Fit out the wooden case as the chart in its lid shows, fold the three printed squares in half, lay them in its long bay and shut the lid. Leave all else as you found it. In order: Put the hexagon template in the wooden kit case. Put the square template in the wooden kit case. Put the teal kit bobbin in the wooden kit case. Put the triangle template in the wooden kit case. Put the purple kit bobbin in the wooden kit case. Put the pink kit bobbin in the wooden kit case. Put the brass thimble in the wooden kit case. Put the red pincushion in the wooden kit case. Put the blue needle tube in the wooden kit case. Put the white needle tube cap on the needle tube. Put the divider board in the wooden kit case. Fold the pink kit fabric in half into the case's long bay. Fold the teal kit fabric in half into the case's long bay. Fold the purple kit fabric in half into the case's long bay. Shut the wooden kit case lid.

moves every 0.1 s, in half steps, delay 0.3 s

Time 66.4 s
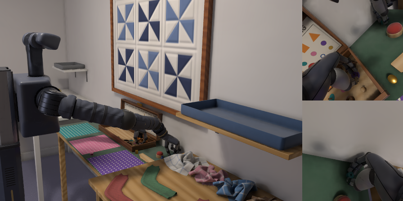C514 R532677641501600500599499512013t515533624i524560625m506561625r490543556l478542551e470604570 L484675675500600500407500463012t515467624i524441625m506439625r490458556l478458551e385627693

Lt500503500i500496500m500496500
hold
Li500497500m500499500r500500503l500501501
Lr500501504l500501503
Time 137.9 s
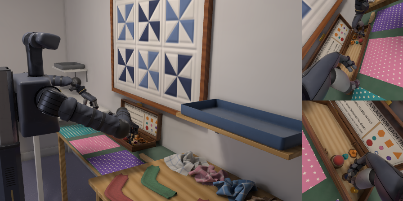C514 R468668678500600500547500588006t515538624i523558625m505559625r490543556l478542551e463617576 L398637724500600500402500522029t514475625i524431625m507431625r490460566l479461560e297581721

hold
hold
R500508500
hold
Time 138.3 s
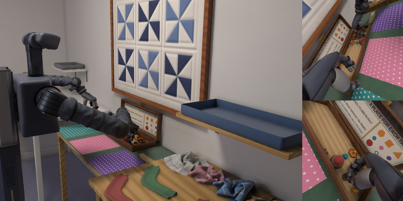C514 R468668678500600500547500588006t515538624i523558625m505559625r489543556l478542551e463617576 L398637724500600500402500522029t514475625i524431625m507431625r490460566l479461560e297581721

R500508498
hold
hold
hold
R500510498
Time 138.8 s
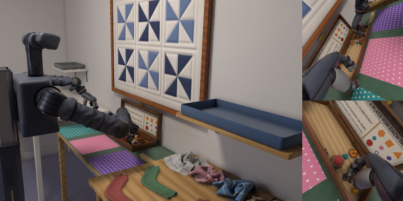C514 R468668678500600500547500588006t515538624i523558625m505559625r489543556l478542551e463617576 L398637724500600500402500522029t514475625i524431625m507431625r490460566l479461560e297581721

hold
R500512498
Rt502528487i498486494
R500512500
hold
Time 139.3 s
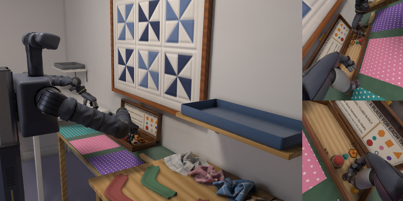C514 R468668678500600500547500588006t515538624i523558625m505559625r489543556l478542551e463617576 L398637724500600500402500522029t514475625i524431625m507431625r490460566l479461560e297581721

R500514498
hold
R500516498
hold
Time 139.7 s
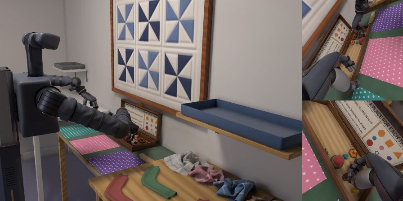C514 R468668678501600500547499588006t515538624i523557624m505559624r489543556l478542551e463617576 L398637724500600500402500522029t514475625i524431625m507431625r490460566l479461560e297581721

hold
R500518498
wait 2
R498512498t501526489i498488496m500487495
R498508498t500523490i498490496m500489495
R500504498t500521492i498491497m500490496
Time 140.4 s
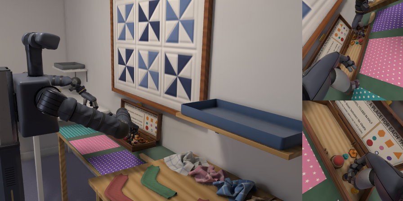C514 R468669679501600501547499588006t515537624i523557624m506558624r489543556l478542551e463617576 L398637724501600500402501522029t514475625i524431625m507431625r490460566l479461560e297581721

R500500498t500519493
R500496498t500518493i498492497m500490496
R500494500t501517493
R500494500t502517494
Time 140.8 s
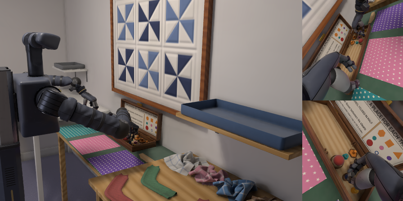C514 R468668678501600500547500588006t514537624i524557625m506559625r489543556l478542551e463617576 L398637724500600500402500522029t514475625i524431625m507431625r490460566l479461560e297581721

Rt502516494i499493497
hold
Ri499494498
hold
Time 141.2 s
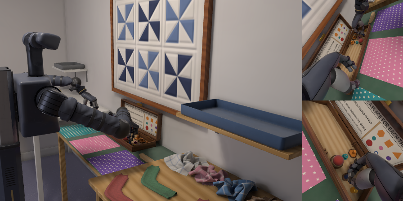C514 R468667678500600500547500588007t513537624i523557625m506560625r489543556l478542551e463617576 L398637724500600500402500522029t514475625i524431625m507431625r490460566l479461560e297581721

R500502500m499490496
R500506500t502515495
hold
Rt501511496i499495498m500493497
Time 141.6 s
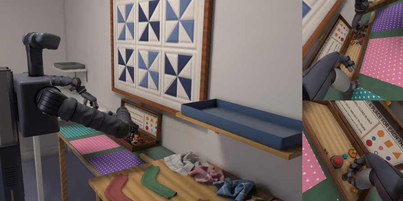C514 R468667678500600500547500588007t514537624i524557625m506559625r489543556l478542551e463617576 L398637725500600500402500522029t514475625i524431625m507431625r490460566l479461560e297581721

Rt500504499i500498500m500498499
Rt499500500i500501500m500501500
Rt499498500i500502500m500503500
Rt500497500i500504500m500504500
